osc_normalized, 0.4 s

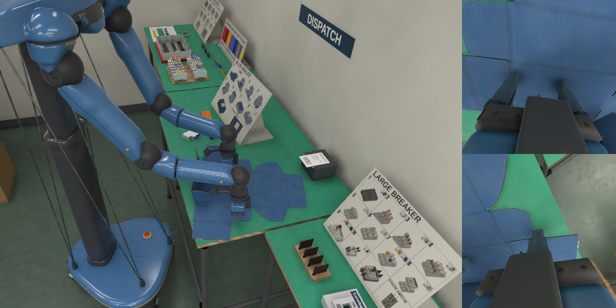R 603 -192 29, 1 3 -100, 6 -100 -3, 0. L 535 65 15, 1 0 -100, 1 -100 0, 80. Base. Camera 639 -1104 1076, -6 78 -63, 99 11 4

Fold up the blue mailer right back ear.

[0.083, -0.011, -0.110, -0.026, 0.016, -0.002, 0.89, 0.000, 0.000, 0.000, 0.000, 0.000, 0.000, -0.71, 0.000, 0.000, 0.000]
